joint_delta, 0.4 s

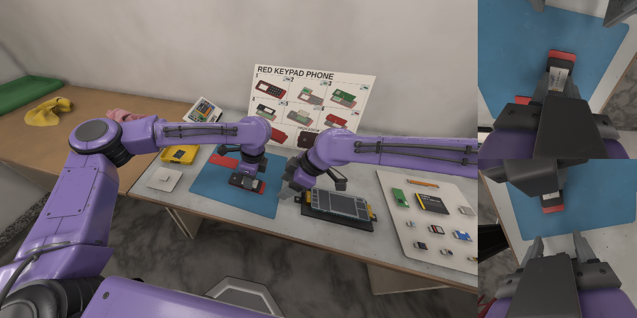R joints 140 33 43 117 -32 -53 -15, 439 -71 53, 5 34 -94, 99 -15 -1, 60. L joints 100 27 84 102 -48 -105 8, 456 40 27, -1 0 -100, -99 16 1, 33. Torso joints 590. Base. Head 11 48. Camera 127 15 504, 65 13 -75, 19 -98 0

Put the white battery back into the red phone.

L500500500500500500500515 B500500500 E499500
